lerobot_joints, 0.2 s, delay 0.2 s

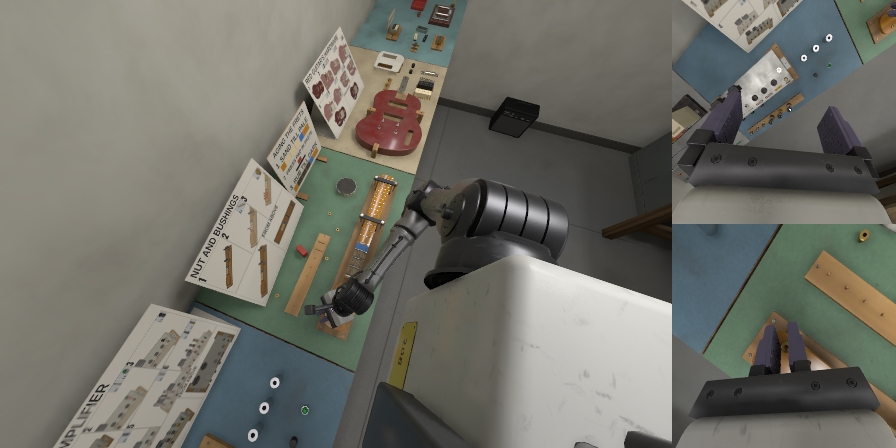R joints 1 40 -69 119 -4 -51 -146, 232 -87 92, 40 40 -83, 71 -70 0, 13. L joints 38 113 -31 144 -74 63 -9, 293 375 534, 25 -17 -95, -74 -67 -8, 94. Torso joints 693. Base. Head -69 66. Camera 182 -56 890, 15 -39 -91, -93 -36 0
{"right_j1.pos": 0.8, "right_j2.pos": 40.1, "right_j3.pos": -69.2, "right_j4.pos": 118.6, "right_j5.pos": -4.5, "right_j6.pos": -51.2, "right_j7.pos": -145.8, "right_grip.pos": 14, "left_j1.pos": 37.7, "left_j2.pos": 113.2, "left_j3.pos": -30.9, "left_j4.pos": 143.8, "left_j5.pos": -74.0, "left_j6.pos": 63.1, "left_j7.pos": -8.7, "left_grip.pos": 100, "t1.pos": 693.3, "forward.pos": 0.0, "left.pos": 0.0, "turn_left.pos": 0.0, "pan.pos": -68.7, "tilt.pos": 65.5}

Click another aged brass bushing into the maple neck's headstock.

{"right_j1.pos": -0.5, "right_j2.pos": 40.8, "right_j3.pos": -69.1, "right_j4.pos": 116.9, "right_j5.pos": -5.9, "right_j6.pos": -48.5, "right_j7.pos": -145.1, "right_grip.pos": 0, "left_j1.pos": 37.6, "left_j2.pos": 113.2, "left_j3.pos": -30.8, "left_j4.pos": 143.8, "left_j5.pos": -74.0, "left_j6.pos": 63.2, "left_j7.pos": -8.6, "left_grip.pos": 100, "t1.pos": 692.8, "forward.pos": -0.1, "left.pos": 0.2, "turn_left.pos": 0.0, "pan.pos": -68.6, "tilt.pos": 65.5}
